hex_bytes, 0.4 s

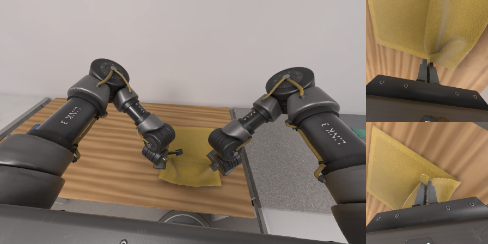R 163 603 259, 4 94 33, 62 24 -75, 4. L -94 603 287, 3 94 33, -10 33 -94, 3. Base. Head 5 48. Camera 829, 0 74 67, 100 0 0

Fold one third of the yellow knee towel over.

8EC6FC9AF92E92F803FBA7FB6A59AB99D802802FFF800800800800800
